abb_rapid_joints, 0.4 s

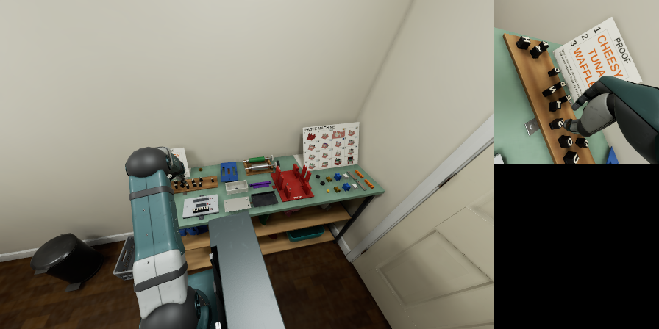R joints 86 49 88 4 -20, 105 -665 73, -20 -7 -98, 33 -94 0, 12, tips 15 28 124, 16 66 126, 7 43 75. Torso joints 637. Base. Head -105 41. Camera -82 92 797, -20 -73 -66, -97 26 0
MoveAbsJ [86.4,49.1,88.1,4.1,-19.7], vmax, fine, tool0;
g_MoveTo 12.1;
Set_thumb [15.0,27.7,124.5];
Set_index [15.7,66.2,125.9];
Set_middle [6.7,43.4,74.5];
Set_torso [637.5];
Set_base [0.0,0.0,0.0];
Set_head [-105.1,41.3];

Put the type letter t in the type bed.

MoveAbsJ [85.7,49.1,89.6,0.5,-25.6], vmax, fine, tool0;
g_MoveTo 12.0;
Set_thumb [15.2,27.6,124.4];
Set_index [14.7,65.2,125.9];
Set_middle [6.6,43.4,74.6];
